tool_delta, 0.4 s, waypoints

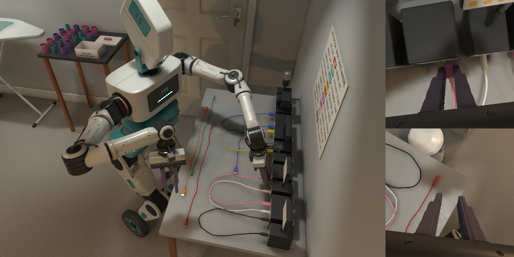R -103 988 727, 5 96 -29, -99 0 -15, 30. L 306 1107 876, 28 96 -6, -22 0 -98, 16. Base. Camera 1159, -1 68 74, 100 2 0

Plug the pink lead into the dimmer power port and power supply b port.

R500499501500500500500 L520500507500504500484 B500500500
